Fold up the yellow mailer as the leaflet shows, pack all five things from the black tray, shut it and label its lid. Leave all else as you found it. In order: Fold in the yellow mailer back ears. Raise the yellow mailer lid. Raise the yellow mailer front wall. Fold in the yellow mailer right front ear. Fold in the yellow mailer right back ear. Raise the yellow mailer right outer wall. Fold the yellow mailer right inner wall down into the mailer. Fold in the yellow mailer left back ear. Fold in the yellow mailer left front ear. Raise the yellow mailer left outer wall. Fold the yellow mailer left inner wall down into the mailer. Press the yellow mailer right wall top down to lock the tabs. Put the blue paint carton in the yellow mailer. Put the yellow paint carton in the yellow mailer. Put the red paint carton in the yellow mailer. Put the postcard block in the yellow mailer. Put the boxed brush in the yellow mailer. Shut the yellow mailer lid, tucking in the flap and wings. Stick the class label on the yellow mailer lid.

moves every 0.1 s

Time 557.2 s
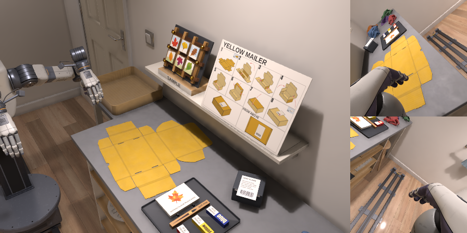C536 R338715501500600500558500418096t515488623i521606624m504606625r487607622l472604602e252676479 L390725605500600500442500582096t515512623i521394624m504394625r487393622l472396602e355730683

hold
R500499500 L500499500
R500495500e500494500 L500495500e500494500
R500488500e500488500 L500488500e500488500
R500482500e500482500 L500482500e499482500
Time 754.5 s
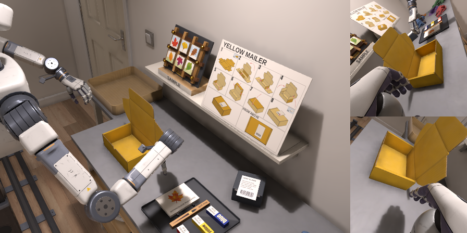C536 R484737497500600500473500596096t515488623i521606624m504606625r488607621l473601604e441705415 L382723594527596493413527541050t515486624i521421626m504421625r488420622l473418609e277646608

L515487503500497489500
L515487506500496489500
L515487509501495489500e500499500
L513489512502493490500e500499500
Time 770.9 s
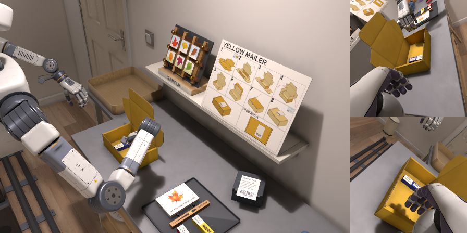C536 R457743517500600500447500585047t515516625i521578626m504577626r487578622l473580610e442709427 L373730595509600497409509541050t515486624i521421626m504421625r488420622l473418609e276646607

R531504464500520500500
R532504465500521500500
R532504465500520500500
R532504465499520500500
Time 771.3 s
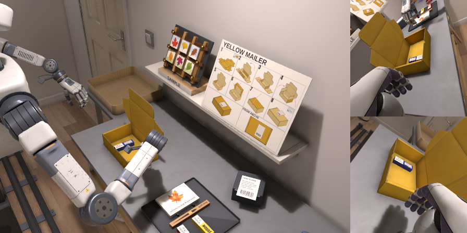C536 R470744503500600500472500596047t515516625i521578626m504577626r487578622l473580610e439706413 L373730595509600497409509541050t515486624i521421626m504421625r488420622l473418609e276646607

R531504465499520500500
R531504465500521500500
R532504465500521499500
R532504465500520499500e489494480
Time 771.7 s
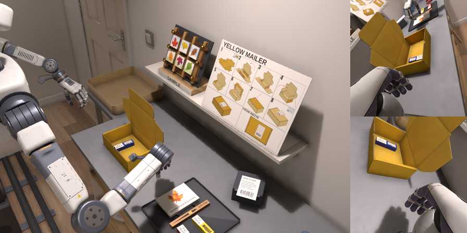C536 R482746489500600500500500600047t515516625i521578626m504577626r487578622l473580610e435703402 L373730595509600497409509541050t515486624i521421626m504421625r488420622l473418609e276646607

R532504465500520500500
R531504465500520500500
R531504465499520500500
R532504464499521500500
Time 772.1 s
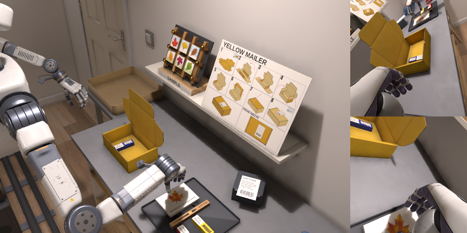C536 R495747475499600500528500596047t515516625i521578626m504577626r487578622l473580610e431701396 L373730595509600497409509541050t515486624i521421626m504421625r488420622l473418609e276646607

R532504464500521500500
R532504465500521499500
R531504465500520499500
R532503465499520500500
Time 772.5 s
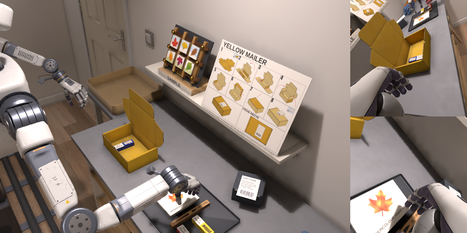C536 R507749461500600500554500584047t515516625i521578626m504577626r487578622l473580610e429699393 L373730595509600497409509541050t515486624i521421626m504421625r488420622l473418609e276646607

R532504465499520500500
R532503465500520500500
R532504464500521499500
R529504467500519499500
